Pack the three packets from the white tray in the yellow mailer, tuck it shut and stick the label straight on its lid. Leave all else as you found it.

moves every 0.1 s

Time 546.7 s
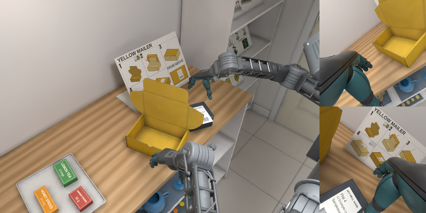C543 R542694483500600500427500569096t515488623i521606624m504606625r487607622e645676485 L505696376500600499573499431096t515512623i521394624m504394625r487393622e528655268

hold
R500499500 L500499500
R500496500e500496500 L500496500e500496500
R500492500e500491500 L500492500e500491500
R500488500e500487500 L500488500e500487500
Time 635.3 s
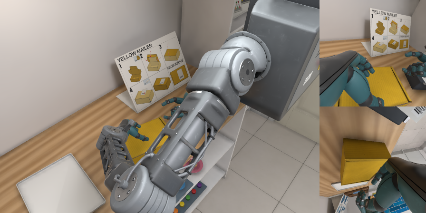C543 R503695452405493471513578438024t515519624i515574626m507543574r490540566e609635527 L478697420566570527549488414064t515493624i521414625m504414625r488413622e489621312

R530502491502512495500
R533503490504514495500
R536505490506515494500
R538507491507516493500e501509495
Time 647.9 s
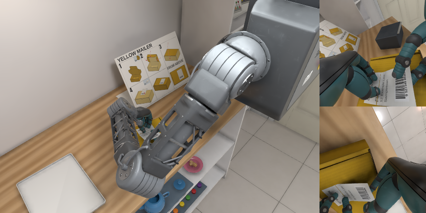C543 R491711425409535524522587456019t512512625i517548624m506545563r490543556e572646494 L480714442509600499449504414015t516469625i521438625m504438625r488437622e485646340

R512495478e512517486
R516487470e515521482 Lt498499499m499497501
R517479471e518521480 Lt496499499
R514474476t500499500e518520479 Lt496500499
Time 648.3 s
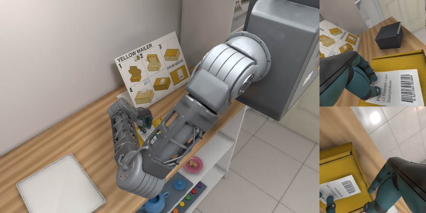C543 R498705414409535523522587456019t512512625i517547624m506545563r490543556e578654487 L481714442509600499449504414015t517468624i521438625m504438625r488437622e485646340

R511473480e517517480 Lt496500499
R506483489e511511487
Lt497500500m500497502
R500500500 Lt499501500i500499500m500498501
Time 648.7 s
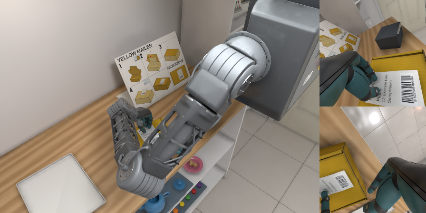C543 R500699410409535524522587456020t512511625i517547624m506545563r490543556e583658482 L481714442509600499449504414015t515468624i521438625m504439625r488437622e485646340

Lt500497499i500502499m500500501
L500504499t501492498i500504499m500501500
L500499499t501490498i499505499m500502500
L502494497t501492498i499504499m500502500
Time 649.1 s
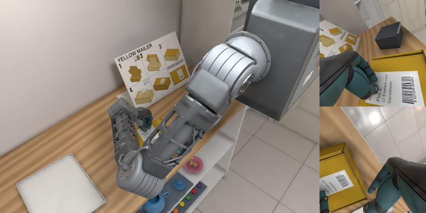C543 R500699410409535524522587456020t512511625i517547624m506545563r490543556e583658482 L481714442509600499449504414004t516460622i521442624m504440624r488437622e485646340

L512493492499501500500t499507502i500496501m500498501
L521498488500503500500t499510503
L517505491
L507505497
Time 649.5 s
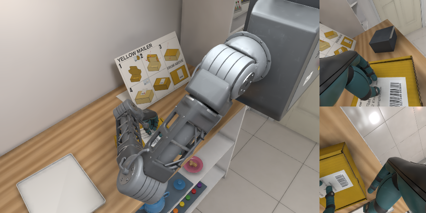C543 R500699410409535524522587456020t512511625i517547624m506545563r490543556e583658482 L487714438509600498447503415015t515468624i521438625m504438625r488437622e486644336

R500500501
hold
hold
L500502500
L500504499
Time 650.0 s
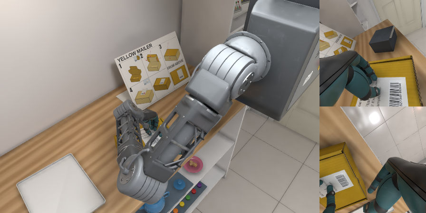C543 R500699410409535524522587456020t512511625i517547624m506545563r490543556e583658482 L487714438509600498447504415016t515469625i521438625m504438625r488437622e486644336

L501504499
L501504498499500500500
L501500499
L501495498
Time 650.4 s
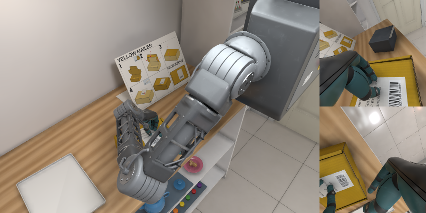C543 R500699410409535524522587456020t512511625i517547624m506545563r490543556e583658482 L487714438509600498447503415016t515469624i521438625m504438625r488437622e486644336

L499494490
L496497479
L495500473
L495501473
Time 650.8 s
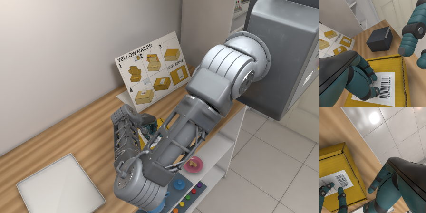C543 R500699410409535524522587456020t512511625i517547624m506545563r490543556e583658482 L486713429509600498447503415016t515469624i521438625m504437625r488437622e486639330

L497504482
L499509492
L500508499
hold
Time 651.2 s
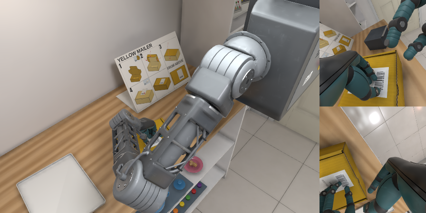C543 R500699410409535524522587456020t512511625i517547624m506545563r490543556e583658482 L485715426509600498447503415016t515469624i521438625m504438625r488437622e486637327

L500499500
L501494500
L508493503
L516497507
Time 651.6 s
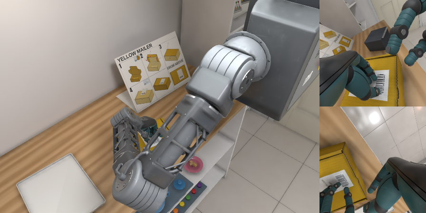C543 R500699410409535524522587456020t512511625i517548624m506545563r490543556e583658482 L487713426509600498447503415016t515469625i521438625m504438625r488437622e486637327

R500500500 L516505507
L507509504
L501508500
L500503499
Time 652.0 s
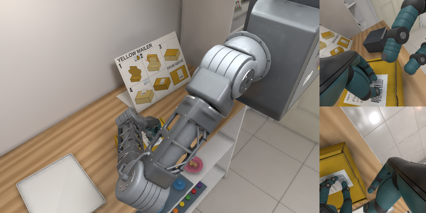C543 R500699410409535524522587456020t512511625i517548624m506545563r490543556e583658482 L490715428509600498447503415016t516469624i521438625m504438625r488437622e487639328

L500495499
L500483499
L500474500
L500472500
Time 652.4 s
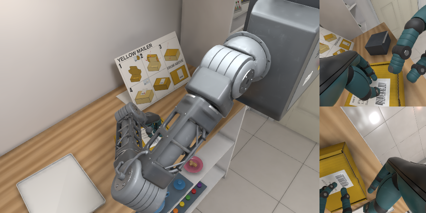C543 R500699410409535524522587456020t512511625i517548624m506545563r490543556e583658482 L490709428509600498447503415016t515469625i521438625m504438625r488437622e485636326

L500481500
hold
L501499500
hold
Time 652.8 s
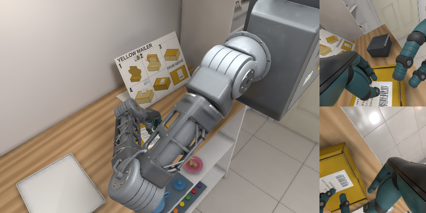C543 R500699410409535524522587456020t512511625i517548624m506545563r490543556e583658482 L491704428509600498447503415016t515469625i521438625m504438625r488437622e484633325

R501499500t502511500i499508501m500499508r500498507 L500499500t500504500i500496500m500496500r500497500
R507492496t503506500i498527502e509506495 L502487498t500515500i500485500m500484500r500489500
R514484492t503496500i498535501e515510490 L506471496t500521500i500479500m500484500r500483500
R518479488m500500505r500499505e518512485 L508465495m500484500
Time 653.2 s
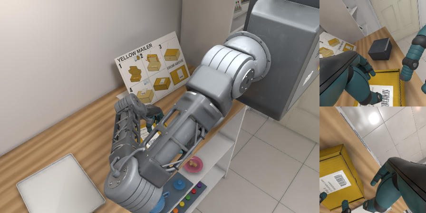C543 R504694407409535524522587456031t515514625i515576627m506544571r490541563e586661480 L492696427509600498447503415049t515485625i521420625m504422625r488423622e483630323

R518479489i499514498e517511485 L507468496i500492500r500489500
R516481491e511507489 L504480498
R513484492t500499500e509506490 L502493499
R508490495e507505492
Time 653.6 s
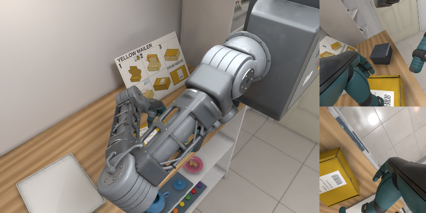C543 R510687404409535524522587456040t515509625i515584625m506543574r490540566e591664475 L494689426509600498447503415060t515491625i521416625m504416625r488415622e481624321

R504496497
hold
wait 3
R499500500
R499500501
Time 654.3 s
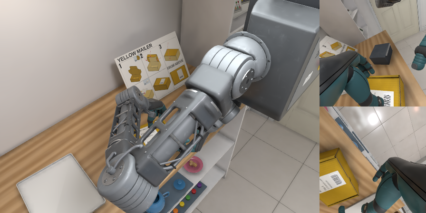C543 R511686403409535524522587456040t515509625i515584625m506543574r490540566e592665474 L494689426509600498447503415060t515491625i521416625m504416625r488415622e481624321

hold
hold
hold
hold
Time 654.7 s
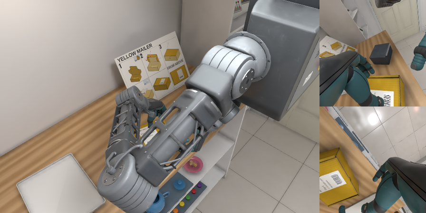C543 R511686404409535524522587456040t515509625i515584625m506543574r490540566e592665474 L494689426509600498447503415060t515491625i521416625m504416625r488415622e481624321

hold
hold
hold
hold
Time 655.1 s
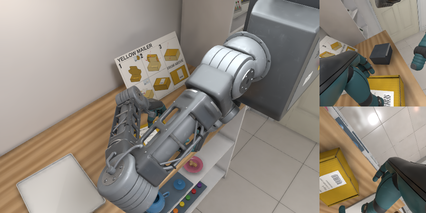C543 R511686404409535524522587456040t515509625i515584625m506543574r490540566e592665474 L494689426509600498447503415060t515491625i521416625m504416625r488415622e481624321

done
